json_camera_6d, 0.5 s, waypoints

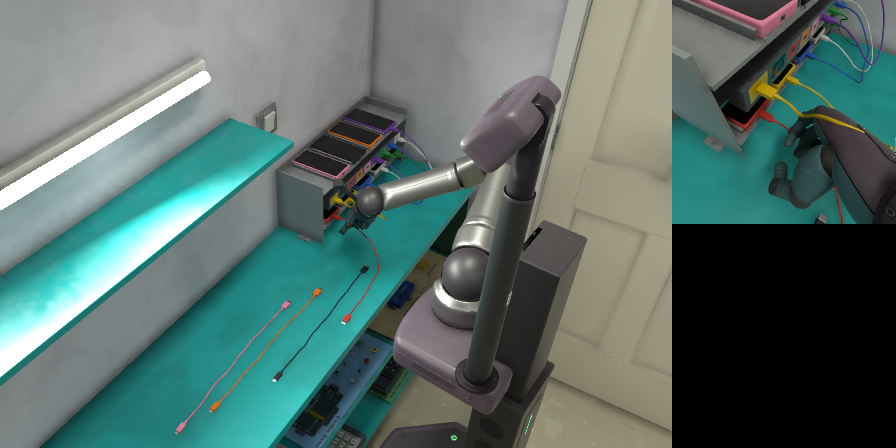R 25 14 1982, -47 66 59, 36 -46 81, 11, tips 17 28 107, 18 66 108, 6 44 74, -10 40 66, -21 39 60. Base. Camera 2165, 1 -77 -64
{"arm": {"position": [0.025, 0.014, 1.982], "rotation": [-0.802, -0.597, 0.019, 0.364, -0.463, 0.808], "gripper": 0.011, "thumb": [0.017, 0.028, 0.107], "index": [0.018, 0.066, 0.108], "middle": [0.006, 0.044, 0.074], "ring": [-0.010, 0.040, 0.066], "little": [-0.021, 0.039, 0.060]}, "base": [0.000, 0.000, 0.000]}

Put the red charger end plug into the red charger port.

{"arm": {"position": [0.019, 0.030, 1.968], "rotation": [-0.822, -0.569, -0.018, 0.304, -0.464, 0.832], "gripper": 0.011, "thumb": [0.017, 0.030, 0.107], "index": [0.018, 0.065, 0.108], "middle": [0.006, 0.044, 0.075], "ring": [-0.010, 0.040, 0.066], "little": [-0.021, 0.039, 0.059]}, "base": [0.000, 0.000, 0.000]}
